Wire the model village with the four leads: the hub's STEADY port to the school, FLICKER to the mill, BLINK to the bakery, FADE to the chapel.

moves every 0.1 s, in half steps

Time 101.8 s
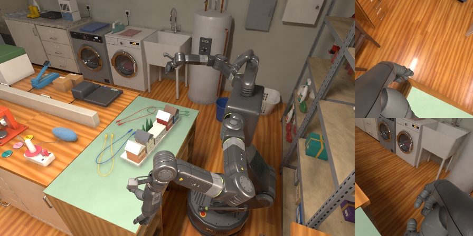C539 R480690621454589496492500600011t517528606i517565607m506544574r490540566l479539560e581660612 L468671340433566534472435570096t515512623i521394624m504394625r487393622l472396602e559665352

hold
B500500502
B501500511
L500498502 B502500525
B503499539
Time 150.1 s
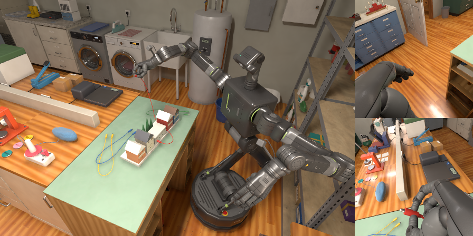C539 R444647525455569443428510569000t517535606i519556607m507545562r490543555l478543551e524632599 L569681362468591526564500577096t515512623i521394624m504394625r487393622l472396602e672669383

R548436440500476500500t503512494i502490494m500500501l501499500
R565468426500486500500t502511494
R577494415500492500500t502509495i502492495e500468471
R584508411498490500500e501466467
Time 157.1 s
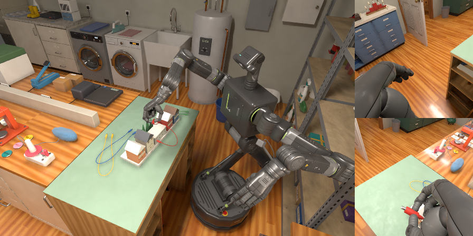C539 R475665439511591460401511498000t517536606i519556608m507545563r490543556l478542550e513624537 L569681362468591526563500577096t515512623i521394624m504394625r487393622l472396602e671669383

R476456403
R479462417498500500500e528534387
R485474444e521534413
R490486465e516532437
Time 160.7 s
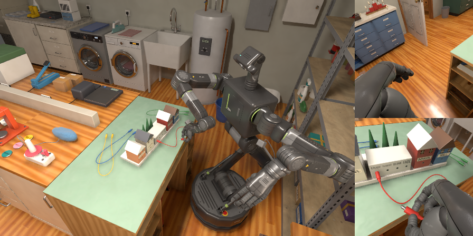C539 R516724474463591479474511596000t518536606i519556608m507545562r490543556l478541551e508648520 L570681362468591526564500577096t515512623i521394624m504394625r487393622l472396602e671669383

R488512601498570500500
R480516611497568503500
R475518614495566505500t502519488i504482487e476500585
R476520610492562508500t502517490i504484489r500500499e486482583
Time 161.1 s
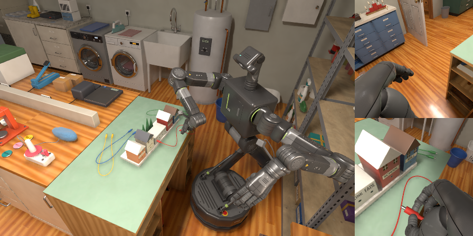C539 R513728496455589497520514597000t518536606i519556608m507545562r490543556l478541551e503650534 L569681362468591526564500577096t515512623i521394624m504394625r487393622l472396602e671669383

R480526591492550510500t502515492i503486491e492486565
R484534567494538508500t502517490i504484489
R487540542495524505500t502515491i503485490
R490542521t501510495i502489494m500500499l500501499e491536514
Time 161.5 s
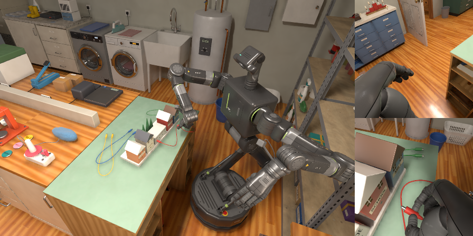C539 R509734511450587506546521586000t518536606i519556608m507545562r490543556l478541551e501650546 L570681362468591526564500577096t515512623i521394624m504394625r487393622l472396602e672668383

R494534508i502490494e495532503
R497522503500500500500m499500500e497524497
R497510503m500500501l500500501e498512500
Re500506498
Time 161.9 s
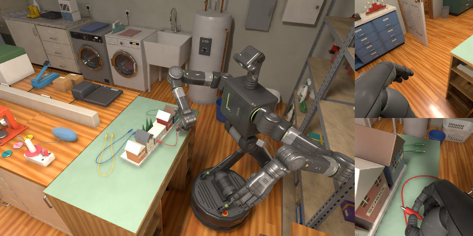C539 R508739512450586506547521586000t518536606i518556608m506545562r490543555l478542550e500656546 L569681362468591526564500577096t515512623i521394624m504394625r487393622l472396602e672668383

hold
hold
hold
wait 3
R491500504
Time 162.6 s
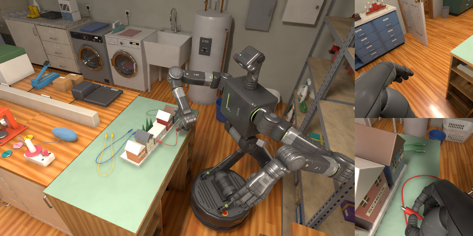C539 R508739512450586506547521586000t518536606i518556608m507545563r490543555l478542551e500655547 L569681362468591526564500577096t515512623i521394624m504394625r487393622l472396602e672668383

R483500508
R476500512
R474500512
R474500512
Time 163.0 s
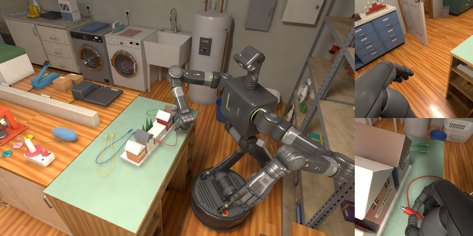C539 R504740514450587506547521586000t518536606i518556608m507545563r490543555l478542551e500655549 L569681362468591526564500577096t515512623i521394624m504394625r487393622l472396602e672668383

R477500509
hold
R495500503
hold
hold
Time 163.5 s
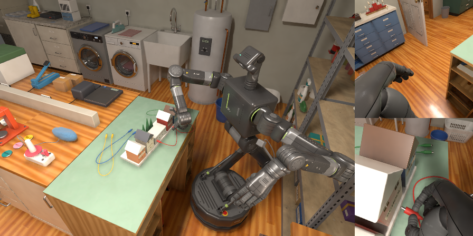C539 R501740515450586506547521586000t518536606i519556608m507545563r490543555l478542551e500655551 L569681362468591526564500577096t515512623i521394624m504394625r487393622l472396602e672668383

hold
R495500503
R491500506
R488500509
R486498509
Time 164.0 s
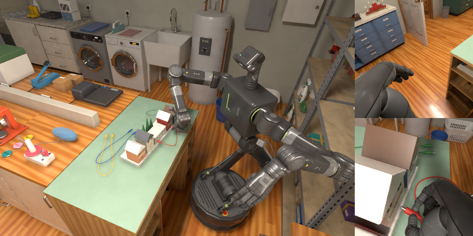C539 R500740515450586506547521586000t518536606i519556608m507545563r490543555l478542551e500655552 L569681362468591526564500577096t515512623i521394624m504394625r487393622l472396602e672668383

R488498509500496498500
R490496509497494495500
R490496509496492493500
R490494509497492495500t501511494i502488492
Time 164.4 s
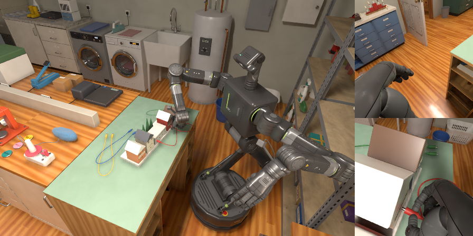C539 R498740517453588503544521587000t518536606i518556609m507545563r490543555l478542551e500654555 L570681362468591526564500577096t515512623i521394624m504394625r487393622l472396602e672668383

R492496508497494497500t502513493i503486491
R491496504t502515491i502484488
Rt504517490i501481486
Rt505519489i503480485
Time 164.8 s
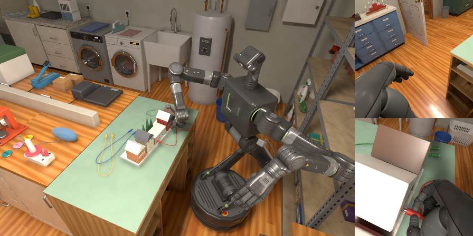C539 R498739517454589501543521588000t516537606i519557609m507545563r490543555l478542551e501654557 L570681362468591526564500577096t515512623i521394624m504394625r487393622l472396602e672668383

Rt506521487i505479483
R492498502
R489496505
R485494505
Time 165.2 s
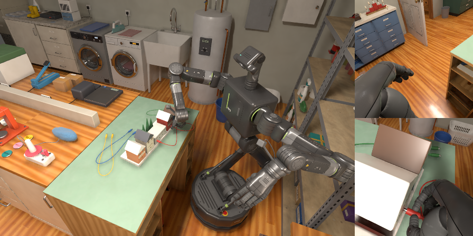C539 R498739517455589501543521588000t516537606i518557609m507545563r490543555l478542551e501654557 L570681362468591526564500577096t515512623i521394624m504394625r487393622l472396602e672668383

R482494504
R480494504
R479496507
R477496507
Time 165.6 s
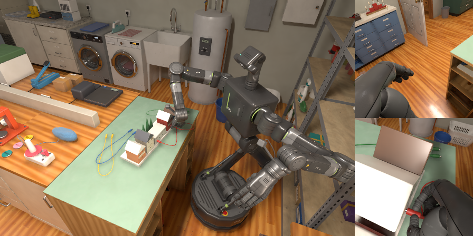C539 R497739518455589501543521588000t516537606i518557609m507545563r490543555l478542551e501654558 L570681362468591526564500577096t515512623i521394624m504394625r487393622l472396602e672668383

R479496505
R482496504
Rt505521486i505479484
hold
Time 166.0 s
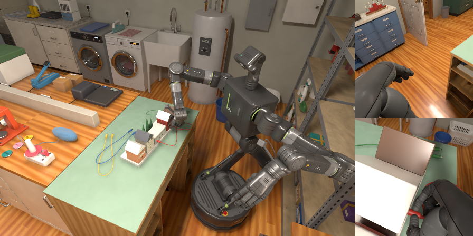C539 R496739518455589501543521588000t516537606i518557609m507545563r490543555l478542551e501654559 L570681362468591526564500577096t515512623i521394624m504394625r487393622l472396602e671668383

hold
R490498502
R497498503
R504500501
R508500500
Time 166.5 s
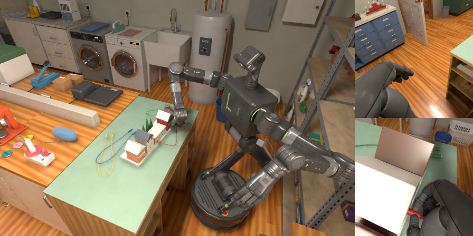C539 R496739518454589501543521588000t516537606i518557609m507545563r490543555l478542551e501654558 L569681362468591526564500577096t515512623i521394624m504394625r487393622l472396602e671668383

R508500500
Rt503519487i504481486
Rt504521485i505479484
hold
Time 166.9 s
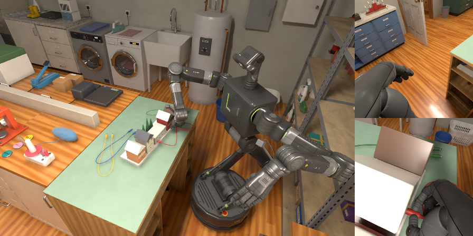C539 R497739518454589501543521588000t517537606i519557609m507545563r490543555l478542551e501654558 L569681362468591526564500577096t515512623i521394624m504394625r487393622l472396602e671668383

hold
R500500502t501511493i502488493
R498500502t499500500i501500500
R497498503t499499500i499501500
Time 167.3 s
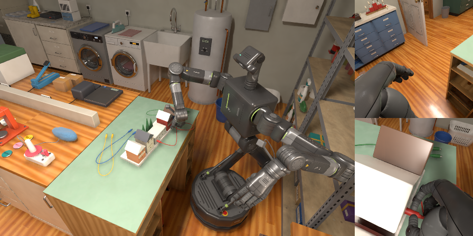C539 R497739518454589501543521588000t517536606i521557609m507545563r490543555l478542551e501654558 L569681362468591526563500577096t515512623i521394624m504394625r487393622l472396602e672668383

Rt500498500i498502499
Rt501498500
R498496502t500497501i499502500
R503490503t501494502i499506500m500499504r500498504l501498502
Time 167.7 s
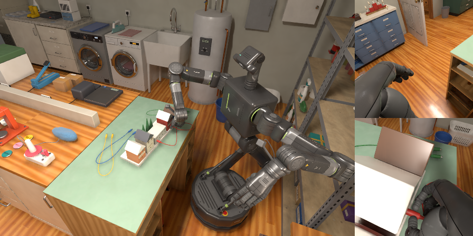C539 R497739518454589501542521588005t517533607i518560609m507545563r490543555l478542551e501654558 L569681362468591526564500577096t515512623i521394624m504394625r487393622l472396602e672668383

R509482502t500496500i499505499m500498507r500499503l500499502
R518474500t500499499m500498507r500498507l500499504
R528464496m500500506r500499504l500499503
R541450491m500500505l501498504
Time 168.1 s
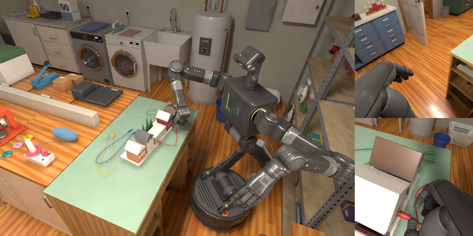C539 R501733517454589501542521588008t517530606i518564608m507543571r490541562l478540555e501651559 L569681362468591526564500577096t515512623i521394624m504394625r487393622l472396602e672668383

R550438487r500500502l501499503
R545422484507502496500i500499500l501499504e511452475
R532408480514504491500r500500502l500500502e515440468
R517396478520506487500r500500502l500500502e527420457
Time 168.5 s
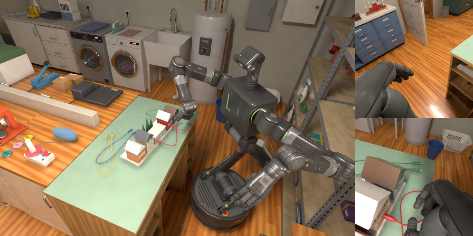C539 R510716514457590507544514588008t517531606i518564608m507543574r490541564l478539559e503642554 L570681362468591526563500577096t515512623i521394624m504394625r487393622l472396602e671669383

R507392478522506487500e542400449
R504408483520504489500r500500502e547406452
R502436489514504491500e538434467
R501466496e522466481
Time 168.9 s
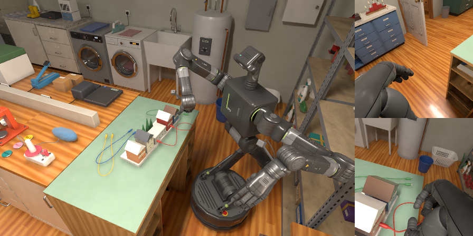C539 R511700511464592519548500588008t517531606i518563608m507543574r490541566l478539560e511625546 L570681362468591526563500577096t515512623i521394624m504394625r487393622l472396602e671669383

hold
hold
hold
hold
hold
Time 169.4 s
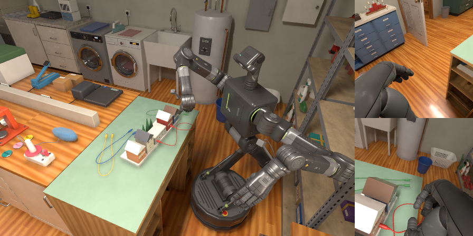C539 R511699511465592519548500588008t517531606i518563608m507543574r490541566l478539560e513623545 L569681362468591526564500577096t515512623i521394624m504394625r487393622l472396602e671669383

hold
Re489516505
Re480532511
R497500503e478538511
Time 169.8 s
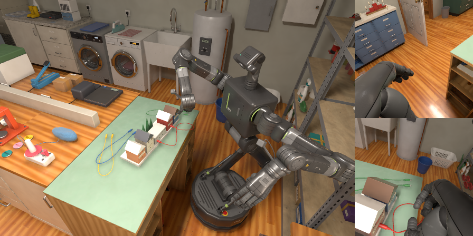C539 R511699511465592519548500588008t517531606i518563608m507543574r490541566l478539560e511626547 L570681362468591526563500577096t515512623i521394624m504394625r487393622l472396602e672668383

R497500503e487524505
Re496510499
hold
hold
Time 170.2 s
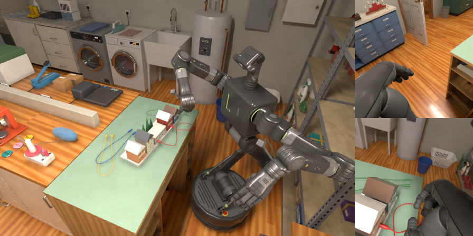C539 R511699511465592519548500588008t517531606i518563608m507543574r490541566l478539560e509629548 L569681362468591526563500577096t515512623i521394624m504394625r487393622l472396602e671669383

hold
hold
R500498510500506500500t500497500i499502500
R501498520500516500500e508484508
R501496533498530500500i500502500e514474524
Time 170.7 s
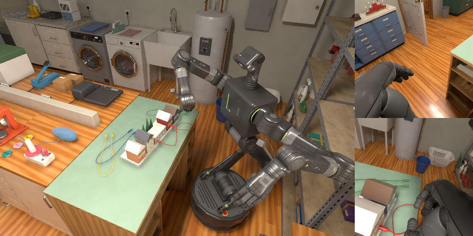C539 R511699512465591521552500586010t517529606i517565608m507543574r490541566l478539560e509628549 L569681362468591526564500577096t515512623i521394624m504394625r487393622l472396602e671669383

R503496538492540502500e511480541
R502496534484548504500
R498496525477552505500
R493496516473554506500
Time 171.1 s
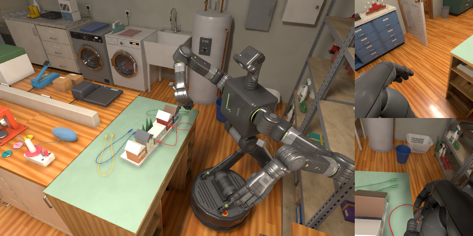C539 R512698519470593522576509565012t517528606i518566608m507543574r490541566l478539560e511626560 L569681362468591526564500577096t515512623i521394624m504394625r487393622l472396602e671669383

R495498513473556506500
R496498519476560503500
R498498527482564502500
R497498533485564499500
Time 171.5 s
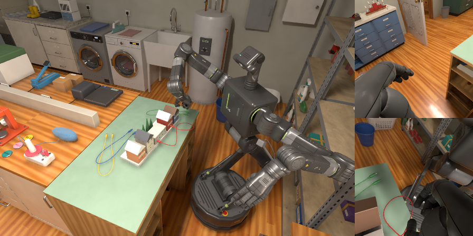C539 R512698521474595518593519531012t517528606i518566608m507543574r490541566l478539560e513628575 L569681362468591526564500577096t515512623i521394624m504394625r487393622l472396602e671669383

R498500535489566496500
R498500537490566494500
R501498539492566492500e527536582
R501498539494566491500e527550582
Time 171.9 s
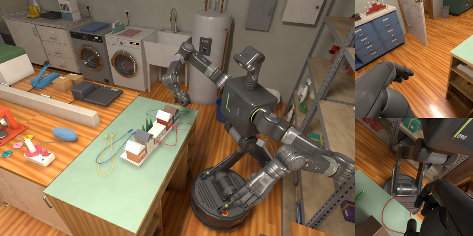C539 R512698529488597520596517479012t517528606i518566608m507543574r490541566l478539560e518633591 L569681362468591526564500577096t515512623i521394624m504394625r487393622l472396602e672669383

R501500541497566488500e528560580
R501500541499564488500e535552572
R501500541499564486500e543552572
R501500541499564486500e546554566
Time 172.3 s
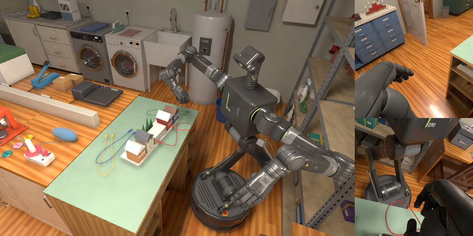C539 R514698537505598520578509438012t517528606i518566608m507543574r490541566l478539560e525644607 L569681362468591526564500577096t515512623i521394624m504394625r487393622l472396602e672669383

R502500543500564484500
R503500542502564481500
R503500542502564481500
R503502542502564481500
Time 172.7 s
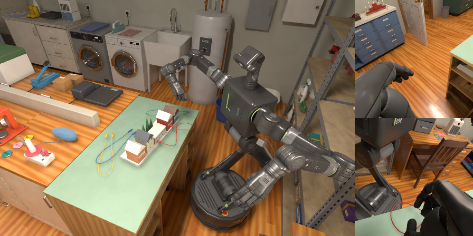C539 R515698546526596514543501410012t517528606i518566608m507543574r490541566l478539560e537656619 L570681362468591526564500577096t515512623i521394624m504394625r487393622l472396602e672669383

R504502544501562479500
R504506544501558479500
R503512542501554479500
R503528538502544483500
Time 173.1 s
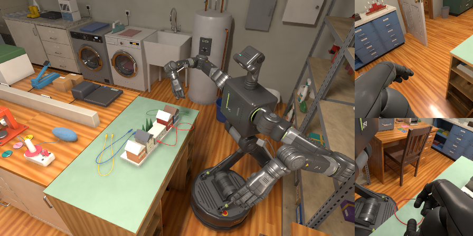C539 R517699553540591501506499400012t517528606i518566608m507543574r490541566l478539560e551669628 L570681362468591526564500577096t515512623i521394624m504394625r487393622l472396602e672669383

R504546534502530489500
R503568530501516494500
R502582526
R502590526502502500500e524502507
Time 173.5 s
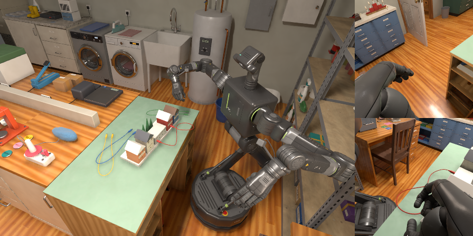C539 R519712560547588493487499401012t517528606i518566608m507543574r490541566l478539560e559676630 L570681362468591526564500577096t515512623i521394624m504394625r487393622l472396602e671669383

R501590524e518492506
R501584524e511490504
R501572520e502492502
R499552515e498490500
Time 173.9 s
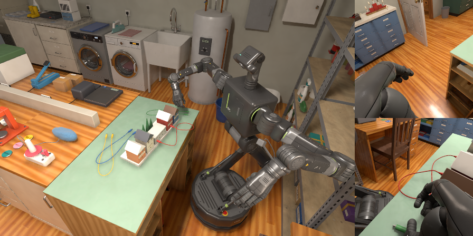C539 R519729565547588494486500401012t517528606i518566608m507543574r490541566l478539560e561674631 L570681362468591526564500577096t515512623i521394624m504394625r487393622l472396602e671668383

R500534508e498492500
R498514502
hold
hold
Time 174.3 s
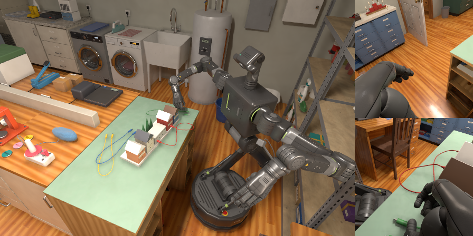C539 R520733566547588494487500401012t517528606i518566608m507543574r490541566l478539560e561673631 L570681362468591526564500577096t515512623i521394624m504394625r487393622l472396602e671668383

R498498500
hold
R500506500
R503518497
R510532498
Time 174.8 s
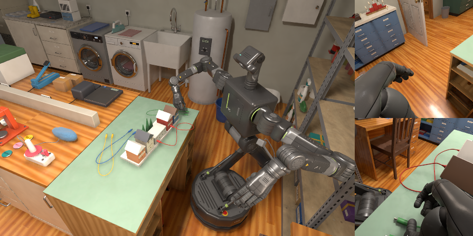C539 R520736566546588494486500401012t517528606i518566608m507543574r490541566l478539560e561673631 L570681362468591526564500577096t515512623i521394624m504394625r487393622l472396602e671668383

R514544497
R516548496500502500500e494490501
R510544498e489486498
R506536499
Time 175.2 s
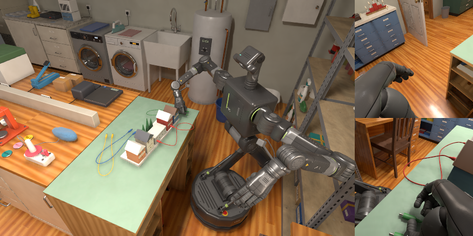C539 R523745566547588493486500401012t517528606i518566608m507543574r490541566l478539560e559671630 L570681362468591526564500577096t515512623i521394624m504394625r487393622l472396602e671669383

R500528498
R499520494
R497512488
R496508484
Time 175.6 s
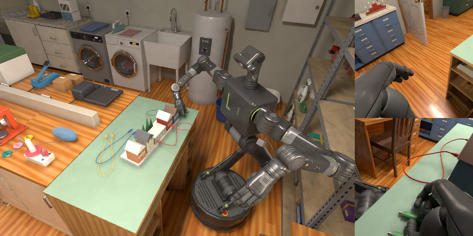C539 R523748564546588493486500401012t517528606i518566608m507543574r490541566l478539560e557670630 L570681362468591526564500577096t515512623i521394624m504394625r487393622l472396602e671668383

R496510480
R496512482
R499514488t499501500
R501512494
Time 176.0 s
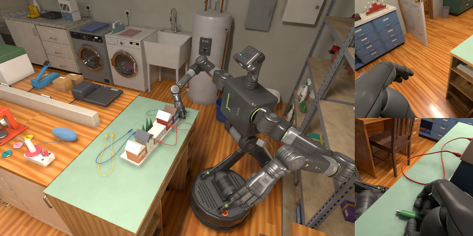C539 R522750561546588494486501401011t517528606i518566608m507543574r490541566l478539560e553670628 L570681362468591526563500577096t515512623i521394624m504394625r487393622l472396602e672668383

hold
hold
Ri499501501
Rt499500501
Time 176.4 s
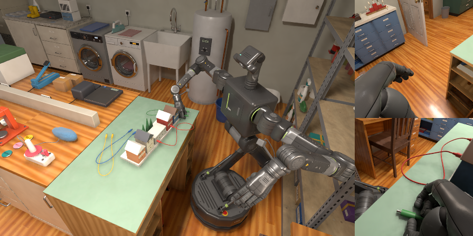C539 R522750561546588494486500401011t518529606i518565607m507543574r490541566l478539560e553670628 L570681362468591526564500577096t515512623i521394624m504394625r487393622l472396602e671668383

hold
hold
Rt499504501i500497501
Rt500505500i501496500
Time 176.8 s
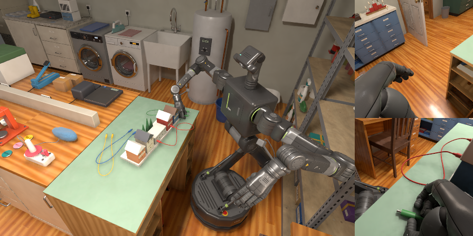C539 R522750561546588493486500401009t518530606i518564608m507543574r490541566l478539560e553670628 L570681362468591526564500577096t515512623i521394624m504394625r487393622l472396602e671668383

Ri501495500
Ri501495500
Ri500495500
Rt499502500i500496500
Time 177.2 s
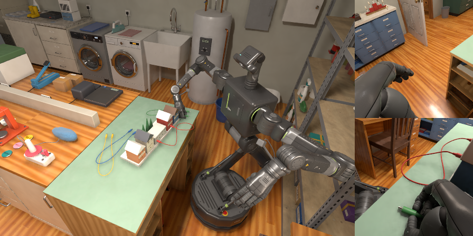C539 R522750561546588493486500401003t518533606i519558608m507543574r490541566l478539560e553670628 L570681362468591526564500577096t515512623i521394624m504394625r487393622l472396602e671668383

Rt499502500i500495500
Rt500502499i501497499r500500499l501500499
Rt500507497i501493497m500500498r500500497l501500497
Rt501512494i502489494m500500497
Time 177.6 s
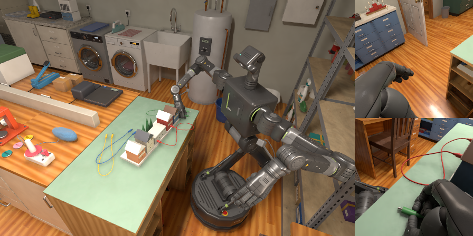C539 R522750561546588493486500401001t518534606i519556607m507543573r490541565l479539559e553670628 L570681362468591526564500577096t515512623i521394624m504394625r487393622l472396602e671668383

R498502500m500500497r500500497l501500497
Rm500500497r500500497l501500497
Rm500500497
Rm500500497r500500497l500500498
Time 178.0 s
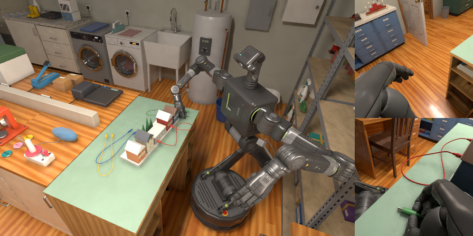C539 R522750561546588493486500401000t518535606i519556607m507543569r491540561l480539555e553670628 L570681362468591526564500577096t515512623i521394624m504394625r487393622l472396602e671668383

Rm500500497r499500497l500500498
hold
Rm500500497r500501497l500501498
hold
hold
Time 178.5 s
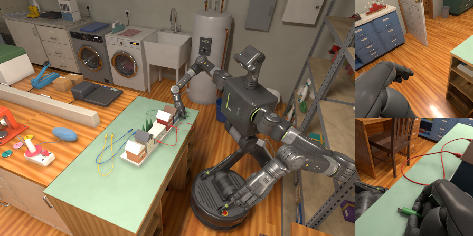C539 R522750561546588493486500401000t518535606i519556607m507543565r490541557l479540552e553670628 L570681362468591526564500577096t515512623i521394624m504394625r487393622l472396602e671668383

R498498500m500501498r499501499l500501499
R498494500
R498488500r499501499l500501499
R498480500t500507497i501493496m500501499r500501499l500501499
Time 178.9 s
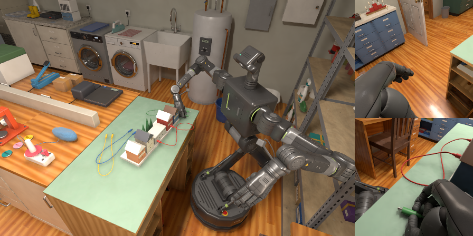C539 R522749561546588493486500401000t518535606i519556608m507544563r490542556l478541551e553670629 L569681362468591526564500577096t515512623i521394624m504394625r487393622l472396602e671668383

R498470500t500504498i501495497r500502499
R498464500i501495498
R498468498
R498478498
